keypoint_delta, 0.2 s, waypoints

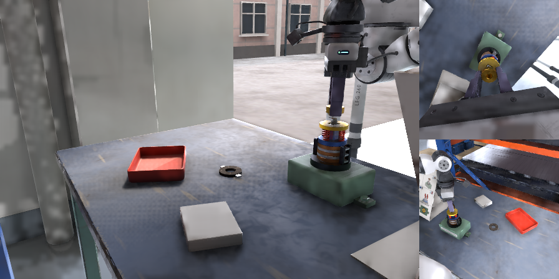R 239 138 617, 0 100 1, 28 -1 96, 32. Base. Camera 311, -1 30 95, 100 3 0

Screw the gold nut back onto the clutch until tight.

R500500500501499504498499496 B500500500
